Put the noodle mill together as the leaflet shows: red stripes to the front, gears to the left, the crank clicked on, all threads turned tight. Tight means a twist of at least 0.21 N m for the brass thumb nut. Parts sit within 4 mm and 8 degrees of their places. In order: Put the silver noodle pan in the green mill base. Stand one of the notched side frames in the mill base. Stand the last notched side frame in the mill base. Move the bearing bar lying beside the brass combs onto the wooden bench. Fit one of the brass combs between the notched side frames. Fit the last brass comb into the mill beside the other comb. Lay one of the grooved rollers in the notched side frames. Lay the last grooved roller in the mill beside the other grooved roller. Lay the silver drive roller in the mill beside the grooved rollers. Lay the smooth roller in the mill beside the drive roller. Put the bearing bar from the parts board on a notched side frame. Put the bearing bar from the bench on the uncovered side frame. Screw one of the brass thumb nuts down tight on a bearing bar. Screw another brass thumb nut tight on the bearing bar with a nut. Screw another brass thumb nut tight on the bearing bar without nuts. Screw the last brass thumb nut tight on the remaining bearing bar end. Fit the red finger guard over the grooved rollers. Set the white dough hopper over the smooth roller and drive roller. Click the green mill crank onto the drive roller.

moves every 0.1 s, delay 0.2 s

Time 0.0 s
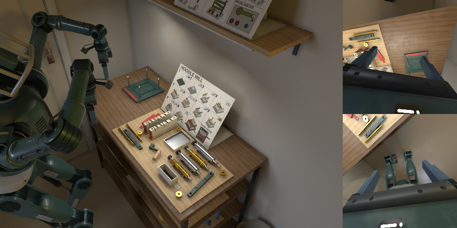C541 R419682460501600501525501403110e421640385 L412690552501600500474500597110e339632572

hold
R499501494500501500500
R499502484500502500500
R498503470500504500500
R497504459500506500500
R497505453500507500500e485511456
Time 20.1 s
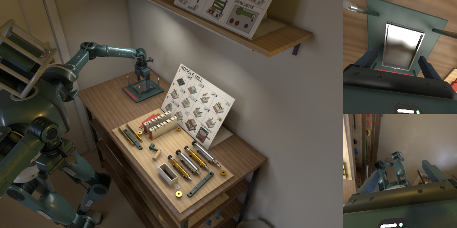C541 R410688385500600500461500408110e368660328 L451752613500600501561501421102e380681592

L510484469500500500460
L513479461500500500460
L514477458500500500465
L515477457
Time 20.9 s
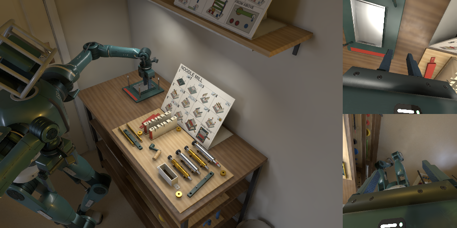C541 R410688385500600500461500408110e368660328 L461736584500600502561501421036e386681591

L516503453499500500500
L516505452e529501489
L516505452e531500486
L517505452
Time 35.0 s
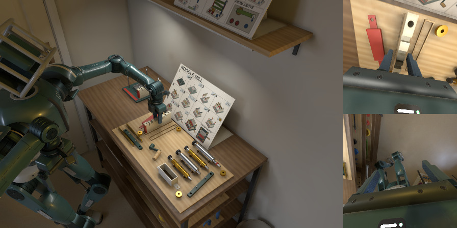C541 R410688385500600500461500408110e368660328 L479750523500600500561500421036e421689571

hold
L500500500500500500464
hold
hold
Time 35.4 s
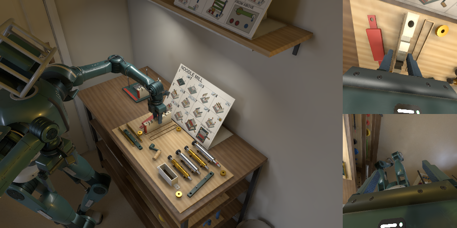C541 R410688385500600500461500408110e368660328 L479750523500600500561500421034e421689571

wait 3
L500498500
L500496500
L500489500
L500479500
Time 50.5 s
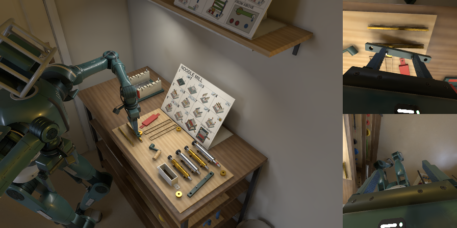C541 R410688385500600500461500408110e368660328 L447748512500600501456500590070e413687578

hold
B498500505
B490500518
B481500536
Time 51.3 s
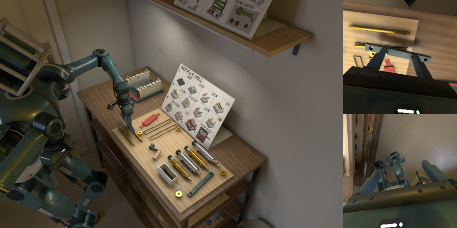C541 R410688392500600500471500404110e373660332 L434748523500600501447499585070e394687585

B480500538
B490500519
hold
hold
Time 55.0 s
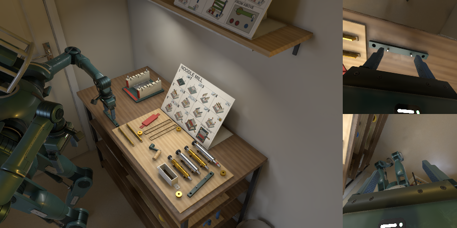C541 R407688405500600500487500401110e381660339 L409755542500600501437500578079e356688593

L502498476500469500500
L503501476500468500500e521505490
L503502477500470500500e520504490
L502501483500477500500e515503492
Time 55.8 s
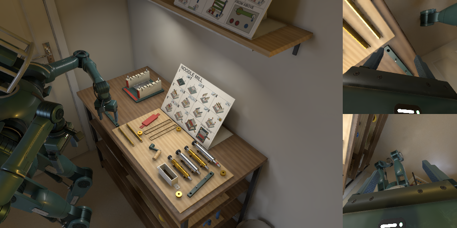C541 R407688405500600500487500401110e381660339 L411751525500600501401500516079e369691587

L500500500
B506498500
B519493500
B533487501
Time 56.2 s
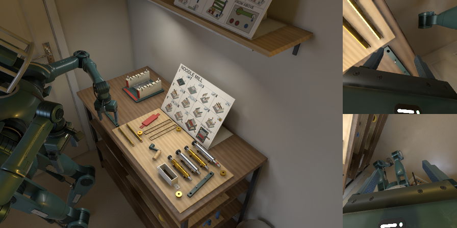C541 R408688405501600500487500401110e382660339 L412751525501600500401501514079e370691587

B542483502
B543483502
B535486501
B521492501
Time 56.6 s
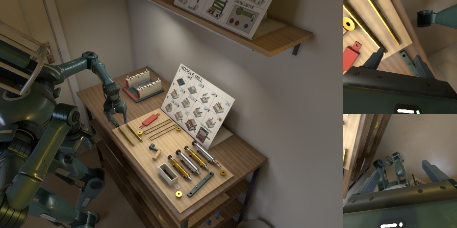C541 R423688401500600500487500401110e395660336 L427751521500600500401500513079e382691584

hold
hold
hold
hold
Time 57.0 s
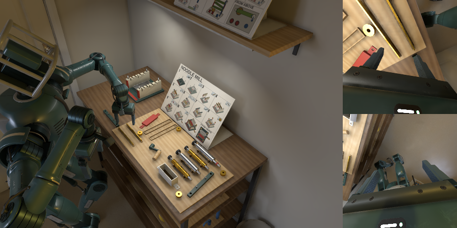C541 R431688399500600500487500401110e406660333 L435751520500600500401500513079e392691582

hold
hold
L501500494500492500460
L502501487500484500460
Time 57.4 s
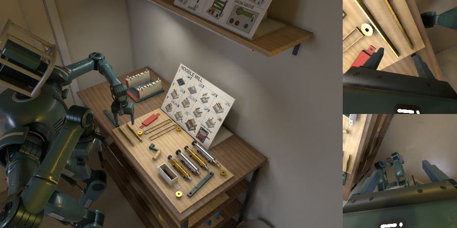C541 R431688399500600500487500401110e405660333 L434751520500600500401500513079e392691582

L503502480500475500460
L503503475500468500460
L504503473500465500465
L504502474500466500500
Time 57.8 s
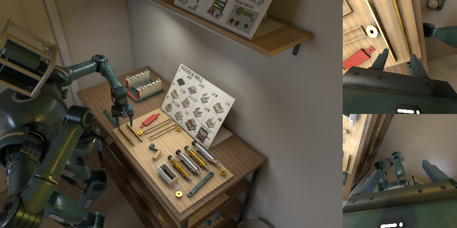C541 R431688399500600500487500401110e406660333 L435752513500600500401500484052e397693579

L503502480500473500500
L502501487500482500500
L501500493500491500500
L500500498
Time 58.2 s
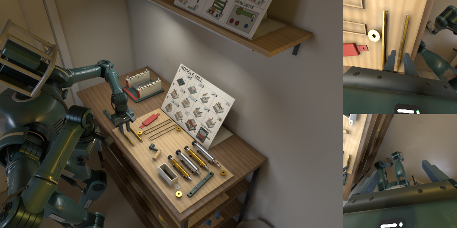C541 R431688399500600500487500401110e406660333 L437753503500600501418500442022e405698572

hold
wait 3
L499500500
hold
hold
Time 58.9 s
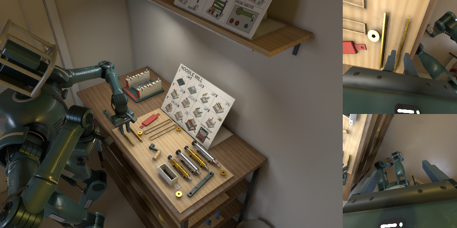C541 R431688399500600500487500401110e406660333 L437753502500600501421500439022e406698570

hold
L500504500
L500509500
L500512500
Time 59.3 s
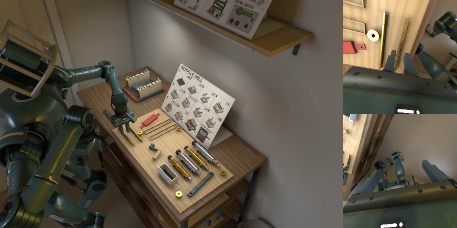C541 R431688399500600500487500401110e406660333 L437753502500600501421501439022e406698570

L500512500
L500509500
L500505500
hold
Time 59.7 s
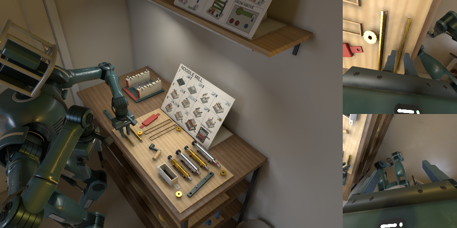C541 R431688399500600500487500401110e406660333 L437758502500600501421500439022e406700570

hold
hold
L500500500500500499478
hold
hold
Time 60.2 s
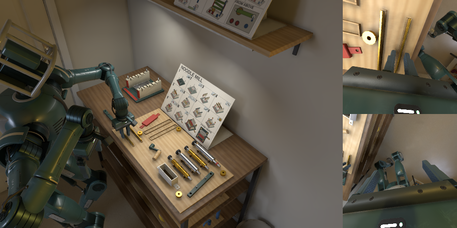C541 R431688399500600500487500401110e406660333 L437759502500600501421501439022e406701570

hold
hold
hold
L500499500
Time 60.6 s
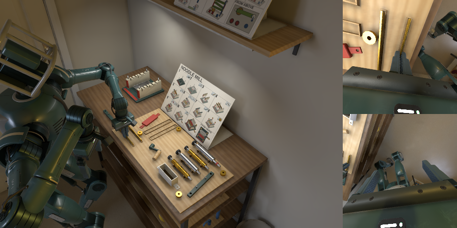C541 R431688399500600500487500401110e406660333 L437759502501600501421501439003e405701570

L500496500
L500490500
L500481500
L501476510499500501500
L501476527499500502500
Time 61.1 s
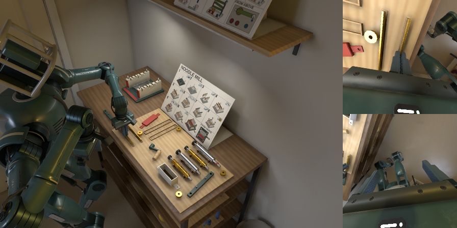C541 R431688399500600500487500401110e406660333 L437756502501600501421501439003e405700570

L501479540499500502500
L502485547498500503500e467483526
L502490549498500503500e466484523
L502491549498500503500
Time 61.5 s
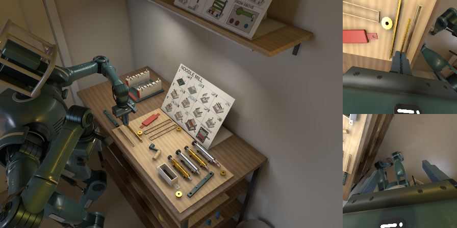C541 R431688399500600500487500401110e406660333 L437746515498600499421498439003e399694577

L502491549499500503500
L502490550499500502500
L502490550499500502500
L502489549498500503500
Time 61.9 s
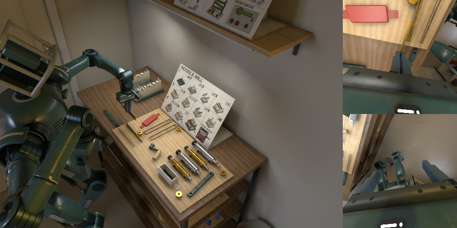C541 R431688399500600500487500401110e406660333 L438742537494600495421492439003e384688586

L502489549498500503500
L502488549499500502500
L502487549499500502500
L502487549499500503500
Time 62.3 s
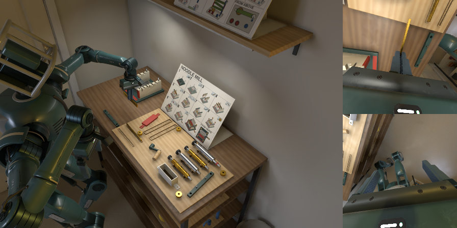C541 R431688399500600500487500401110e406660333 L438737559490599492421487439003e374685589

L503487549499500503500
L503487549499500503500
L502487548499500502500
L502487548499500502500
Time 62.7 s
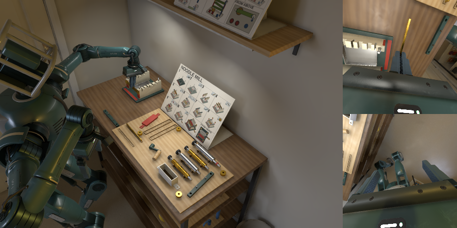C541 R431688399500600500487500401110e406660333 L439731581486598489422482440003e371684590

L502497543499500502500
L502515534500500502500e513500497
L502525522
L502524509
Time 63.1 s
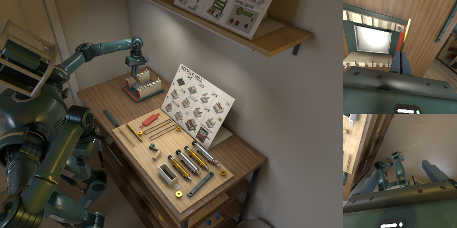C541 R431688399500600500487500401110e406660333 L439729601483598486423478440003e375683589

L500517501500500500500
L500507500
hold
hold
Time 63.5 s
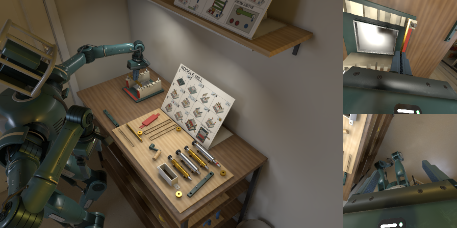C541 R431688399500600500487500401110e406660333 L439738605482597486423478440003e378684588

L500500499
L500501499
L500503499500500501500
L500505499
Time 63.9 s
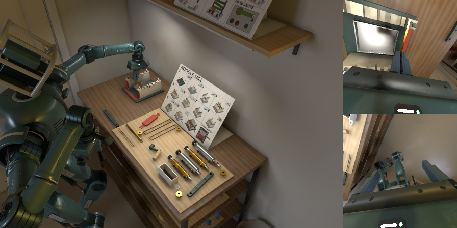C541 R431688399500600500487500401110e406660333 L439738605482597486423478440003e378685588

L500505499
L500504500
L501503500
hold
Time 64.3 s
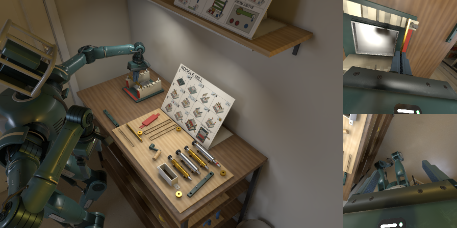C541 R431688399500600500487500401110e406660333 L439740604481597486423477440003e378685588

L501503501
L502503502
L502503502
L502502501
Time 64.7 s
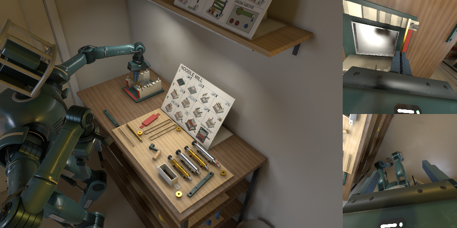C541 R431688399500600500487500401110e406660333 L440740605482597486423477440003e379685588

L502500501501500498500
L502500501503500496500
L501501501505500493500
L501502500506500492500
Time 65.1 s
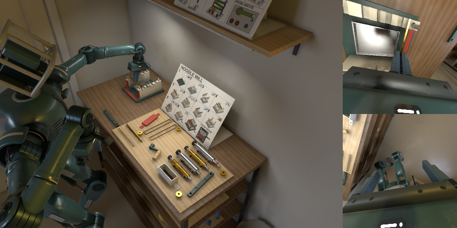C541 R431688399500600500487500401110e406660333 L440741605483598488423479440003e378685588

L500503500506500492500
L500504500505500492500
L500504500504500493500
L500505500504500495500
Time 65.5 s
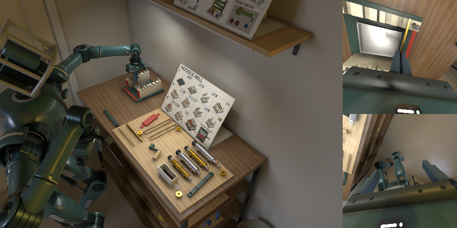C541 R431688399500600500487500401110e406660333 L439742605494600496421493439003e369684590

L500505500
L500504500
L500503500
L500503500
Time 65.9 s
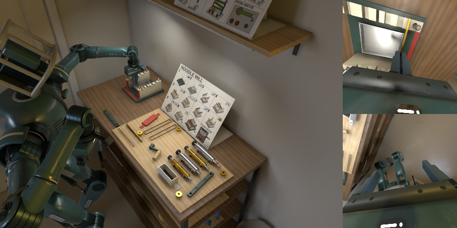C541 R431688399500600500487500401110e406660333 L439744605499600500421499439003e366684591

hold
hold
L500501500500500500519
hold
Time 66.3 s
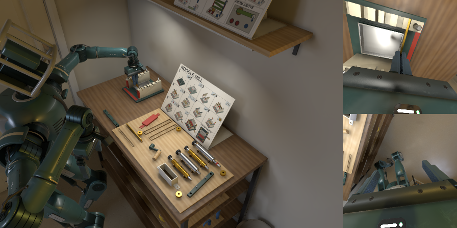C541 R431688399500600500487500401110e406660333 L439745605499600500421499439003e366684591

hold
hold
hold
L500497500
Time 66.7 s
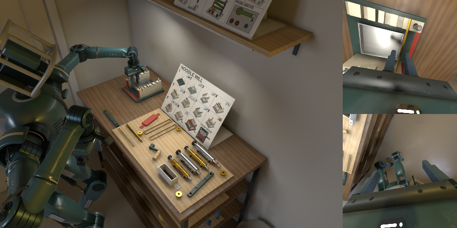C541 R431688399500600500487500401110e406660333 L439745605499600500421499439022e366684591

L500493500
L499485500
L500478497
L501478481
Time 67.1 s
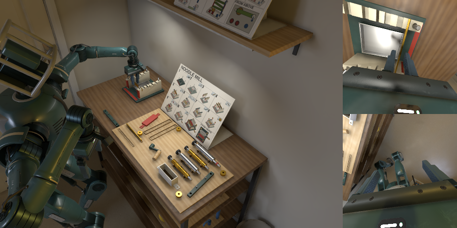C541 R431688399500600500487500401110e406660333 L439743604499600500421499439022e366684591

L502482462
L503489451
L504496448
L503504448500500500500
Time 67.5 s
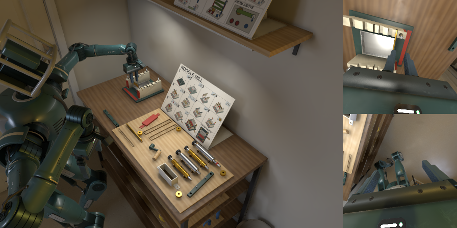C541 R431688399500600500487500401110e406660333 L440734593499600500421500439022e365683591

L503510448
L503513449e516503497
L503514449
L504514449
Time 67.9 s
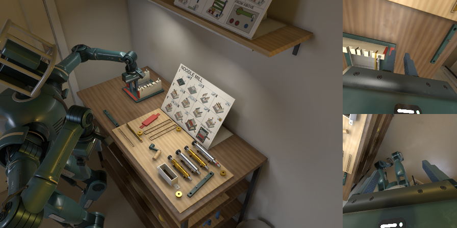C541 R431688399500600500487500401110e406660333 L442736570500600501421500439022e369684590

L503514449
L503514449
L503514449
L503514449
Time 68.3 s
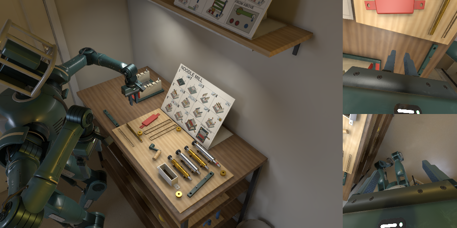C541 R431688399500600500487500401110e406660333 L444743547500600501421500439022e379687588

L504513450e532509483
L504513450
L504513451500500499500
L502511461
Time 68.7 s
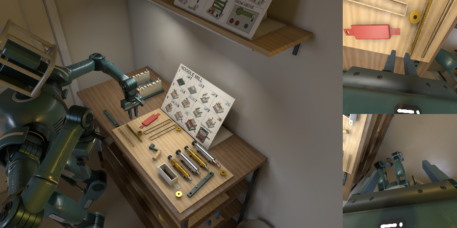C541 R431688399500600500487500401110e406660333 L446749522500600501421500439022e397693579

L501507474
L500503487
L500501496
hold
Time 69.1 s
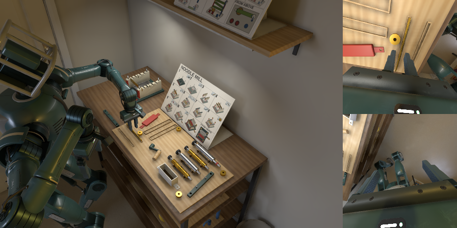C541 R431688399500600500487500401110e406660333 L447753510500600501421501439022e404697572

hold
L500504500
L500509500
L500512500
L501512500
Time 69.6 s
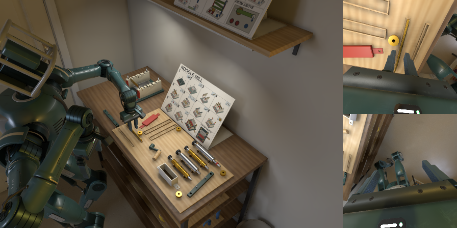C541 R431688399500600500487500401110e406660333 L447754510500600501421501439022e405698572

L500509500
L500505500
hold
hold
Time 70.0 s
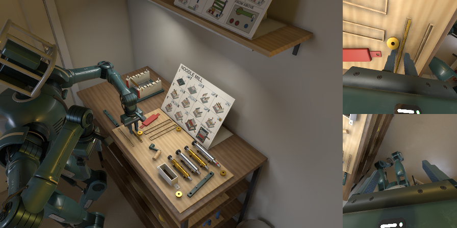C541 R431688399500600500487500401110e406660333 L447758510500600501421501439022e405699571

hold
L500500500500500500478
hold
hold
hold
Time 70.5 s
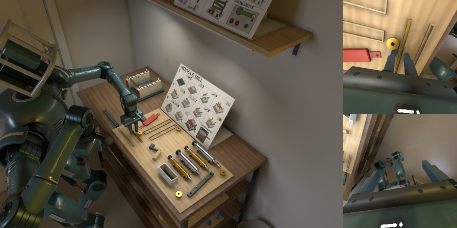C541 R431688399500600500487500401110e406660333 L447759510500600501421501439020e405700571

hold
hold
L500499500
L500496500
L500489500
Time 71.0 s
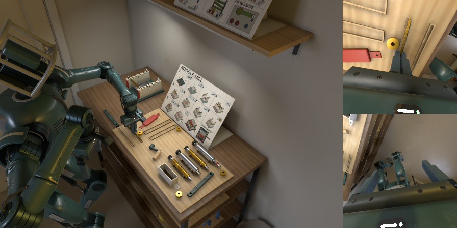C541 R431688399500600500487500401110e406660333 L447759510500600501421501439003e405700571

L500480500
L500474510
L501473527499500501500
L502476541498500503500
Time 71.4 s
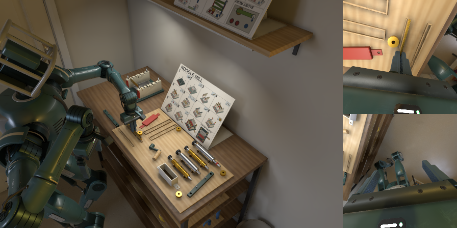C541 R431688399500600500487500401110e406660333 L447754510501600500421501439003e405698572

L503482548498500503500
L503486551498500503500
L503488551498500503500
L503488552498500503500
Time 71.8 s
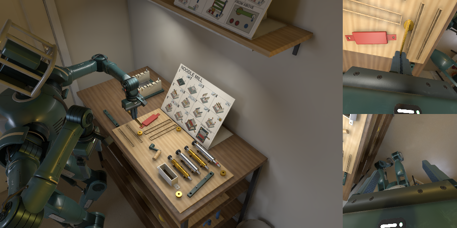C541 R431688399500600500487500401110e406660333 L448744526498600498421497439003e396692580

L503487552499500503500
L503487551499500502500
L503487551498500502500
L502487552498499503500
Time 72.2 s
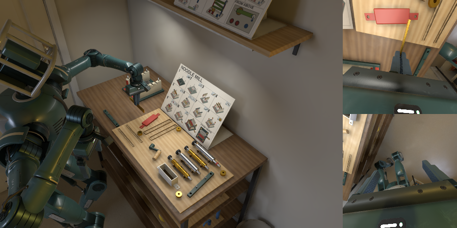C541 R431688399500600500487500401110e406660333 L448738549493600495421491439003e385688585

L502488552499500503500
L503490552499500503500e499492501
L504493552499500503500
L504496553499500502500
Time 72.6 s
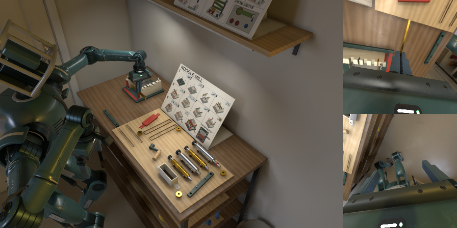C541 R431688399500600500487500401110e406660333 L449732574489599491422485440003e381684587

L504501553499500502500
L503505550499500502500
L503507544499500503500
L503508539
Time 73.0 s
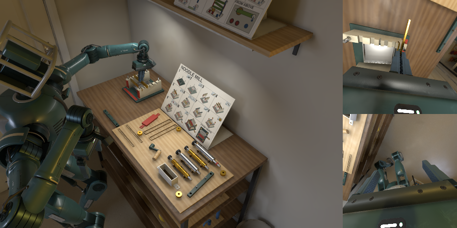C541 R431688399500600500487500401110e406660333 L450731595485598488423481440003e385684586

L502512527500501501500
L501515514
L501512506501500501500
hold
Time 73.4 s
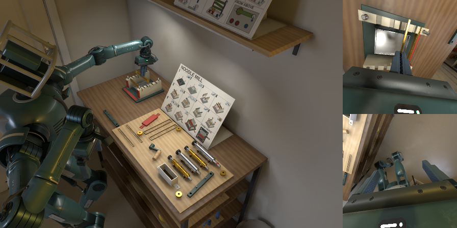C541 R431688399500600500487500401110e406660333 L450735611483597485423477440003e396683581

hold
hold
hold
L500502499
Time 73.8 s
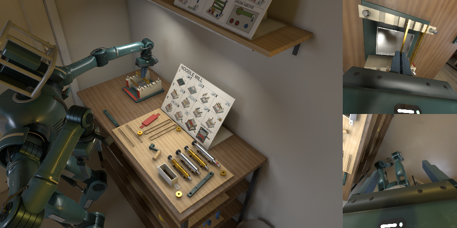C541 R431688399500600500487500401110e406660333 L451738613482597486423477440003e398684579

L501504499
L501505500
L500504500
L500503500
L500502500
